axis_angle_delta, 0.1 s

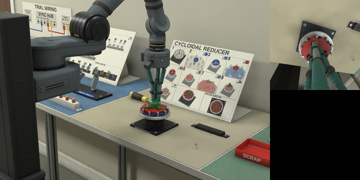R 512 -93 106, 0 -1 -100, 87 -49 0, 7. Base. Camera -650 -1079 655, 69 65 -32, 69 -72 1

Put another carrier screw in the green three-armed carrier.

position: 0.0 0.0 -0.5; rotation: 0.00 -1.00 -0.09 0.1; gripper: 0.0
